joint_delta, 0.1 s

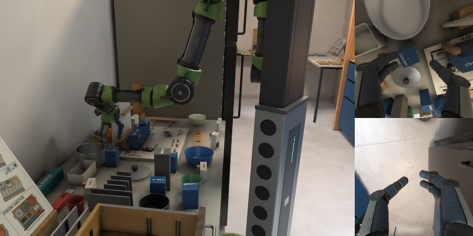R joints 67 2 97 -40 -93 -101, 173 -618 150, 0 0 -100, 88 48 0, 23, tips 0 -21 146, 12 20 147, -12 20 147. L joints 31 10 82 39 -106 70, 476 375 115, 4 -2 -100, 9 -100 2, 65, tips 0 42 145, 12 -40 147, -12 -40 146. Torso joints 838. Base. Camera -543 1169 640, 60 -73 -32, -77 -63 0

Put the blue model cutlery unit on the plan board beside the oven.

R501500500500500500501t500500500i500500500m500500500 L516477527514603666501t500500500i500500500m500500500 B500500500
